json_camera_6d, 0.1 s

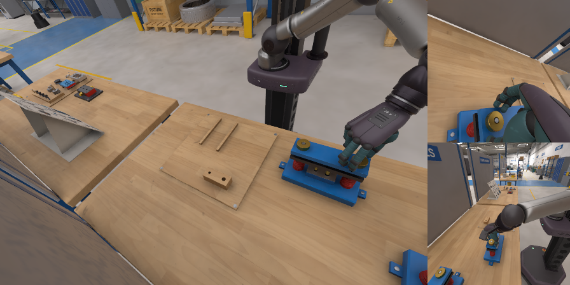R 356 41 482, 17 66 73, -92 38 -13, 47, tips 12 15 124, 25 78 125, 5 78 125, -10 41 61, -21 39 54. Base. Camera 575, -17 -66 -73
{"arm": {"position": [0.356, 0.041, 0.482], "rotation": [0.366, 0.650, -0.666, -0.916, 0.379, -0.134], "gripper": 0.047, "thumb": [0.012, 0.015, 0.124], "index": [0.025, 0.078, 0.125], "middle": [0.005, 0.078, 0.125], "ring": [-0.010, 0.041, 0.061], "little": [-0.021, 0.039, 0.054]}, "base": [0.000, 0.000, 0.000]}

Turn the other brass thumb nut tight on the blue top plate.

{"arm": {"position": [0.354, 0.037, 0.478], "rotation": [0.366, 0.650, -0.666, -0.916, 0.379, -0.133], "gripper": 0.046, "thumb": [0.014, 0.016, 0.125], "index": [0.024, 0.077, 0.125], "middle": [0.005, 0.077, 0.125], "ring": [-0.010, 0.041, 0.063], "little": [-0.021, 0.039, 0.056]}, "base": [0.000, 0.000, 0.000]}
